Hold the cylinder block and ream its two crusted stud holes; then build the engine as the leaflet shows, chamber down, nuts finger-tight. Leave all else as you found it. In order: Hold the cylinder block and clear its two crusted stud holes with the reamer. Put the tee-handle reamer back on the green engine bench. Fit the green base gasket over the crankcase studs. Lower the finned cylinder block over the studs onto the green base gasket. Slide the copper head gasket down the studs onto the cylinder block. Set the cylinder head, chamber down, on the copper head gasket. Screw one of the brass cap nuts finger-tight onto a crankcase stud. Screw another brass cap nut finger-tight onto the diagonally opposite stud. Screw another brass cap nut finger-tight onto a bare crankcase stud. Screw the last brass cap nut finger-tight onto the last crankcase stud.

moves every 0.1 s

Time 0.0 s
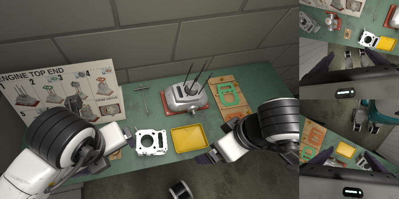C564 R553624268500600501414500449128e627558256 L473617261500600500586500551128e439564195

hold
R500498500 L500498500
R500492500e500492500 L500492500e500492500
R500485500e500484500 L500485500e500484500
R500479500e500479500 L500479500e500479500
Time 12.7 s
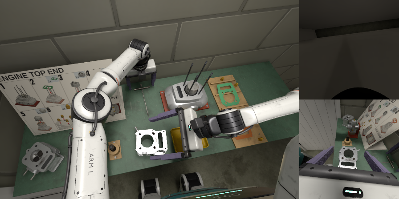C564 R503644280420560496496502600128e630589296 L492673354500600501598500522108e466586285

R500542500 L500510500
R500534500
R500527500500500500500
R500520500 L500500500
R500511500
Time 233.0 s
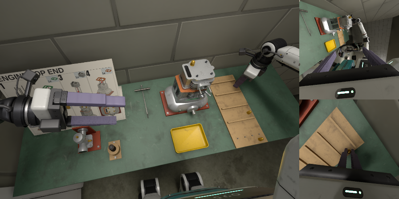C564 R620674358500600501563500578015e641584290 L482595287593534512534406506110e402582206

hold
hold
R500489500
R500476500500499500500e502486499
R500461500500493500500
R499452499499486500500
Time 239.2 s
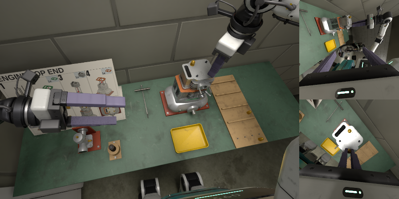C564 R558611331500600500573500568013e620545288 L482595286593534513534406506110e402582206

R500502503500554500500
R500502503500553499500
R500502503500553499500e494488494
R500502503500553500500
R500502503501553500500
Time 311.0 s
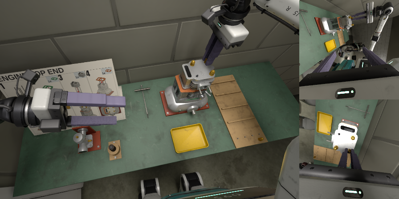C564 R556612345500600500480500598013e611556296 L482595287593534512534406506110e402582206

R498500501500553500500
R498500501500553500500
R498500502500553500500
R498500502500553500500
R498500502500554500500e497492497
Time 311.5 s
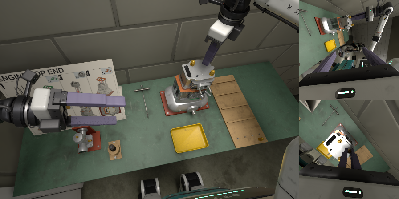C564 R555612345500600499571500570013e610554295 L482594287593534513534406506110e402582206

R498500503501554500500
R498500503501553500500
R498500503501553500500
R499500503501553500500
R499500503501553500500
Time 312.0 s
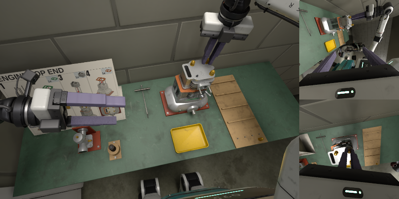C564 R555612344500600499598500478013e610550294 L482594287593534512534406506110e402582206

R499500503500553499500e496491495
R500500503500553499500
R500500503501554499500
R500500503501554499500
R500500502500553499500
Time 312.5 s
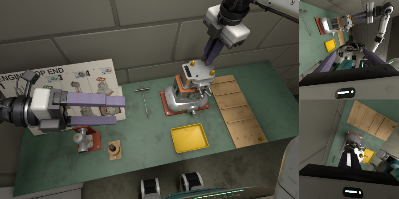C564 R555612345499600500534500406013e608546292 L482594287593534512534406506110e402582206

R501500502500553499500
R501500502500553499500
R501500502500548499500
R501500501500529499500
R501500501500510499500
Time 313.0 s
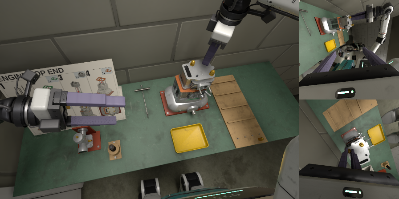C564 R555612345499600500453500412013e607543290 L482595287593534512534406506110e402582206

hold
hold
R501500501500500499513
hold
hold
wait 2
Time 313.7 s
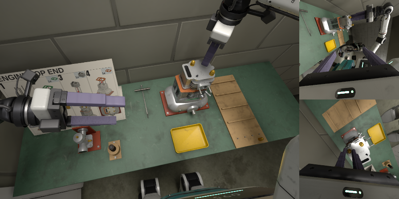C564 R555612345500600500451500413026e606543290 L482595287593534512534406506110e402582206

hold
R499500500500495500500
R499500500500475500500
R500501500500455500500e503504502
R501501500500446500500
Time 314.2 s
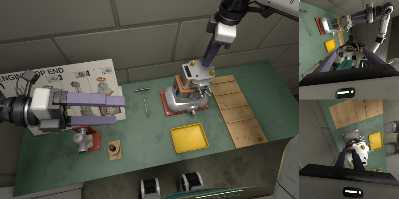C564 R555612345500600500485500401026e607544291 L482595287593534512534406506110e402582206

R500500500500445500500
R500500500500445500500
R500500500500445500500
R500500500500446500500
R500500500500446500500
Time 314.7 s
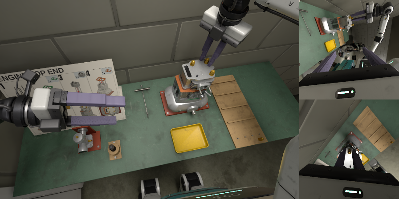C564 R555612345500600500577500436026e609549293 L482595287593534512534406506110e402582206

R500500500500445500500
R500500500500445500500
R500500500500445500500e501504502
R500500500500445500500
R500500500500445500500
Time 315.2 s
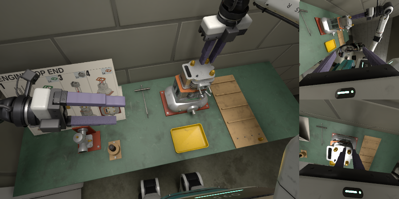C564 R555612345500600500594500533026e610552294 L482594287593534512534406506110e402582206

R500500500499446500500
R500500500499446500500
R500501500500445501500
R500500500500445501500
R500500500500445500500e500502501
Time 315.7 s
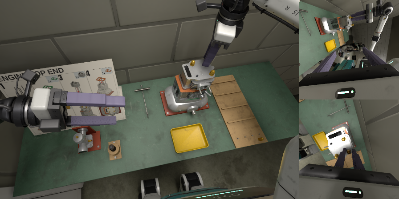C564 R555612345500600500521500598026e611556296 L482595287593534512534406506110e402582206

R500500500500445500500
R500500499500445500500
R500500500500445500500
R500500500500445500500
R500500500500446500500
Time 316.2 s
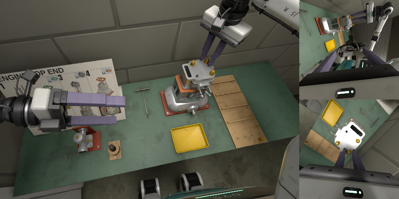C564 R555612345500600500427500568026e611558297 L482595287593534512534406506110e402582206

R500500500500451500500
R500501500500470500500
R500500500
R500500500500499500500
hold
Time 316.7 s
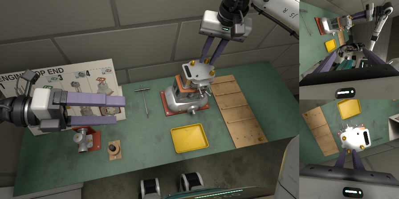C564 R555612345500600500404500527026e611560297 L482595287593534512534406506110e402582206

R500500500500500500474
hold
hold
hold
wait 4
R499500500500505500500
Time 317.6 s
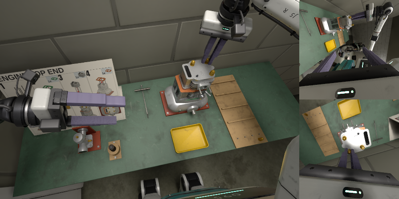C564 R555612345500600500404500528013e611560297 L482595287593534512534406506110e402582206

R499500500500525500500e499495498
R499500500500545500500
R499500500500554500500
R498500500500555500500
R498500500500554500500
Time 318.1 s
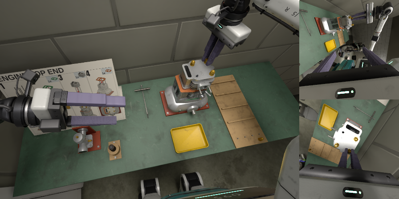C564 R555612345500600500459500591013e611557296 L482594287593534512534406506110e402582206

R498500501500554500500
R498500501500555500500
R498500501500552500500e498492497
R498500501500538500500
R498500502500525500500
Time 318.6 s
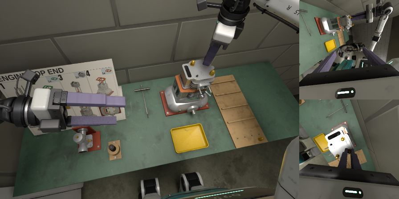C564 R555612345500600500542500591013e611555295 L482594287593534512534406506110e402582206

R498500502500519500500
R498500502500518500500
R498500502500518500500
R498500502501522500500
R498500502501535500500
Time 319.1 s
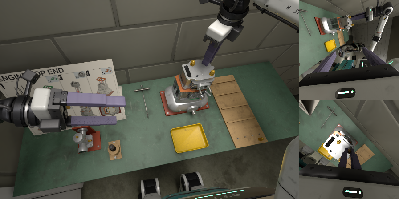C564 R555612345501600499574500567013e610554295 L482594287593534512534406506110e402582206

R498500502501548500500
R498500502501554500500
R499500503501555500500
R499500503501555500500e497490496
R499500503501555500500
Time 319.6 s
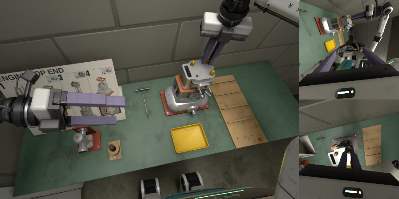C564 R555612344500600499596500474013e610551294 L482594287593534513534406506110e402582206

R499500503501555500500
R499500503501552499500
R500500502500539499500
R500500500500484500500
hold
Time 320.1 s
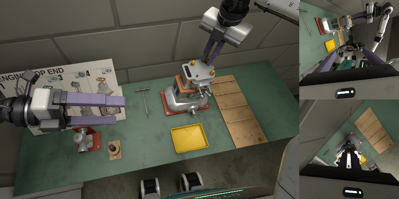C564 R555612345500600500580500441013e609549293 L482595287593534512534406506110e402582206

hold
hold
hold
R500500500500504500500
R500500500500509500500
R500500500500508500500
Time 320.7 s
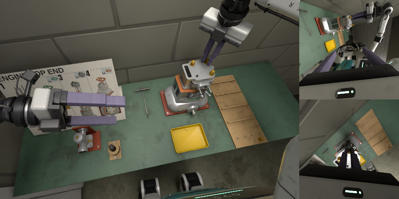C564 R555612345500600500578500438013e609549293 L482595287593534512534406506110e402582206

hold
hold
R500500500500502500519
hold
hold
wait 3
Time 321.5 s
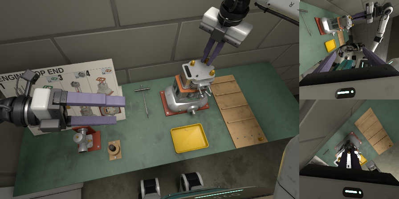C564 R555612345500600500576500436014e609549293 L482595287593534512534406506110e402582206

hold
hold
R500499500
R500489500
R501478499500499500500
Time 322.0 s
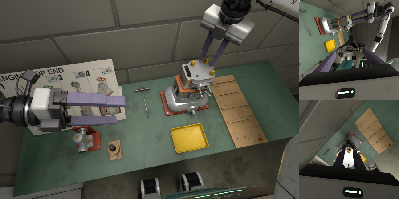C564 R555609345500600500576500435032e609548293 L482595287593534512534406506110e402582206

R507469495500493500500
R516466488500487500500
R528476480500483500500
R536489473499482500500
R540497470499481500500e548497481
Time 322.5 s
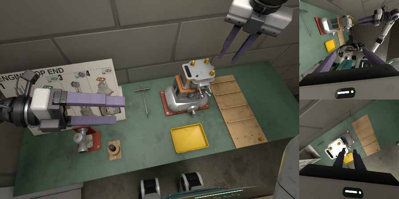C564 R568597335500600500591500458032e621543287 L482595287593534512534406506110e402582206

R540499469500481500500
R540500469499482500500
R540501469499482500500
R540505470499481500500
R538511470499481500500
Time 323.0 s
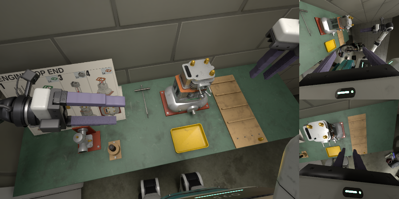C564 R589598318499600500600501492032e646547274 L482595287593534512534406506110e402582206

R536519472499482499500
R534525474499482499500
R531530476499481500500
R529534478499481500500
R527537480500482500500
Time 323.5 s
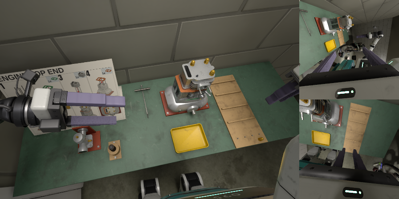C564 R606614304500600500596500527032e664562261 L482595287593534512534406506110e402582206

R524539481500482500500
R522541482499482500500
R521542484499482499500
R520543485500482499500
R519543485500481500500
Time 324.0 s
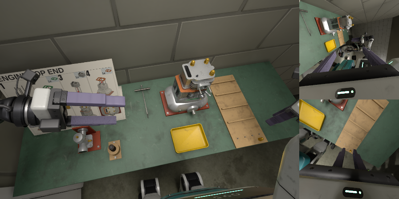C564 R618637295500600500581500558032e673578247 L482595287593534512534406506110e402582206

R519544485500481500500
R518544486500482500500
R517545487500482500500
R516544488500482500500e502516475
R513537490500484500500e502511481
